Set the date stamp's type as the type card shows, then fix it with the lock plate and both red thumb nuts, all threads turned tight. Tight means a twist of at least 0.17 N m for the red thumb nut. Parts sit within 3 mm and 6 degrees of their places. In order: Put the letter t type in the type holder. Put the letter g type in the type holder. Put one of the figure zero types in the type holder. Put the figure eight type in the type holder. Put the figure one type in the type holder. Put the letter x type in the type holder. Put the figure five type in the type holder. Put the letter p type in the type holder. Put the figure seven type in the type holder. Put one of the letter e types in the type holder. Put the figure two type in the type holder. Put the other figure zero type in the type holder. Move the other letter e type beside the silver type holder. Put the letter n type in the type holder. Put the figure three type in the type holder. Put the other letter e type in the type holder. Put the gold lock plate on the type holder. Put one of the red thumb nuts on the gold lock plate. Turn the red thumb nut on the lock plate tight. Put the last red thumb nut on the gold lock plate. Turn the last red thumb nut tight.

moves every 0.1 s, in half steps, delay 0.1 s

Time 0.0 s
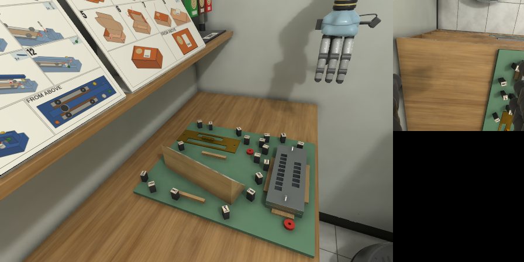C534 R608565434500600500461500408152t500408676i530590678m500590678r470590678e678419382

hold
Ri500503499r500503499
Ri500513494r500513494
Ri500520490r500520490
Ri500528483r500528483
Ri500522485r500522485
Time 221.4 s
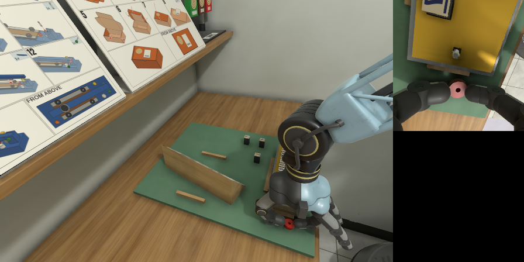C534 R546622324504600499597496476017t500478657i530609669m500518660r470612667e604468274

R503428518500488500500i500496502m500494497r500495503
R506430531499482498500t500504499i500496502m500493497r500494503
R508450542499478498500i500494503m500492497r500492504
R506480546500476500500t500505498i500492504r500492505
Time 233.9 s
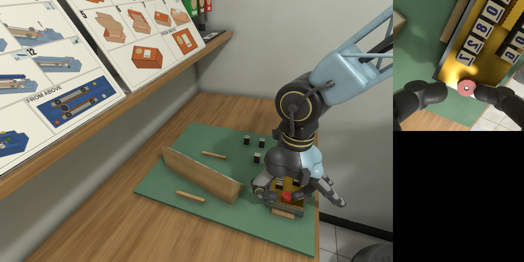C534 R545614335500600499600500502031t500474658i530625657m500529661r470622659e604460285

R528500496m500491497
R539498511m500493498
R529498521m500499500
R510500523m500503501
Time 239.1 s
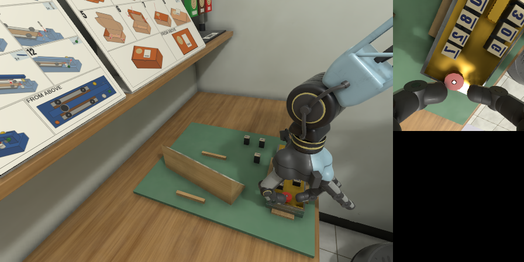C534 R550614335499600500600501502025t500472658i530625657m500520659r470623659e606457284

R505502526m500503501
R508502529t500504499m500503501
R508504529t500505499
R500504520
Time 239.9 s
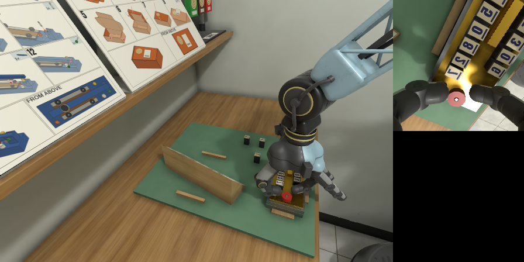C534 R548614341500600500600500502024t500476658i530625657m500524660r470623659e604458288

Rt500498500
hold
R494500499
R484500499
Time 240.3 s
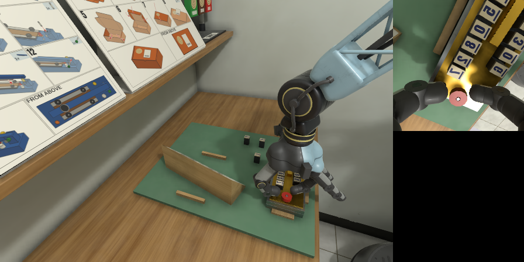C534 R548614341500600500600500502026t500475658i530625657m500524660r470623659e604459288

R481500495
R487500487r500503497
R494498479
R496500472m500496499
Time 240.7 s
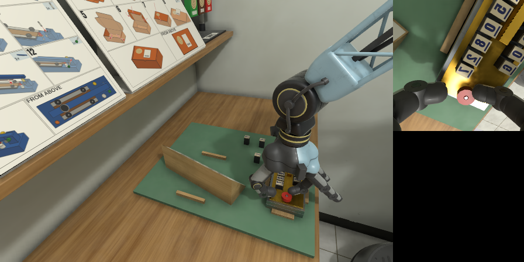C534 R545614339500600500600500502031t500474658i530625657m500528661r470622659e604460287

R495502471m500494498
R494502472m500492498
R505502481m500491498
R528502494m500490497
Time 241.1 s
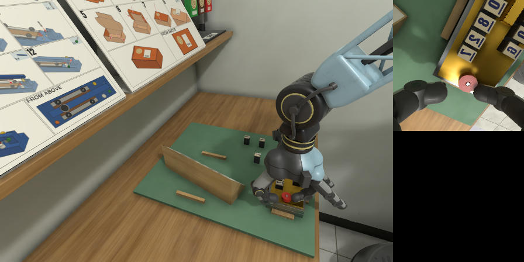C534 R545614334500600500600500502029t500474658i530625657m500526661r470622659e605460284

R539500511m500492498
R529498521m500499500
R510500523m500503501
R505502526m500504501
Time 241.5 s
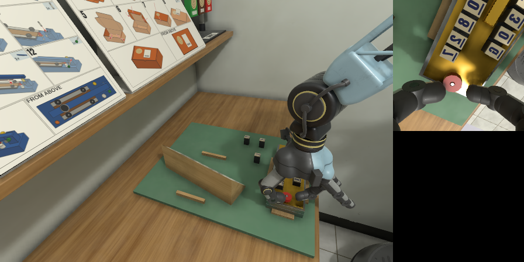C534 R550614336500600500600501503026t500471659i530625657m500521659r470622659e606457286

R506502528t500503499
R508502529t500504499
R496502521
R472502504t500505498
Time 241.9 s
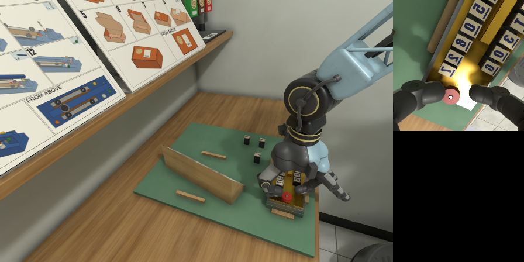C534 R550614341500600500600500502028t500472659i530625657m500523660r470622659e605457288

R461500489t500503499
R472500481t500501500
R491498479t500499500
R495500474
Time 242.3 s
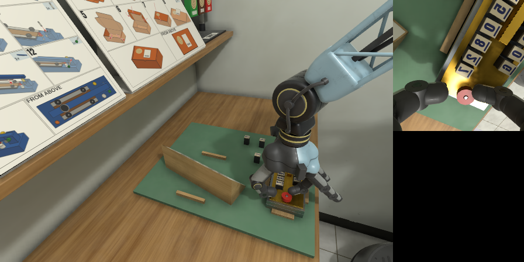C534 R545614339500600500600500502029t500475658i530625657m500528661r470622659e603460287

R494502472m500495499
R493502472t500499500m500493498
R507502479m500491498
R528502494m500490498
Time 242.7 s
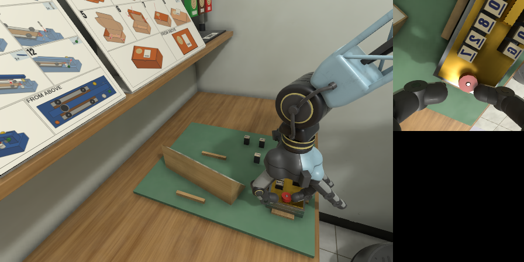C534 R545614334500600500600500502029t500474657i530625657m500526661r470622659e605460283

R540500509m500493498
R529498521m500499500
R510500523m500503501
R505502526
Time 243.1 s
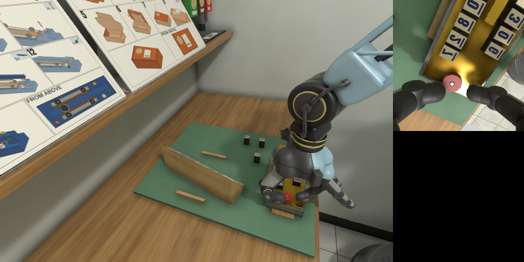C534 R550614336500600500600500503027t500471659i530625657m500521660r470622659e606457286

R506500528t500504499
R508502529
R502504522t500505499m500501500
R488504507t500506499
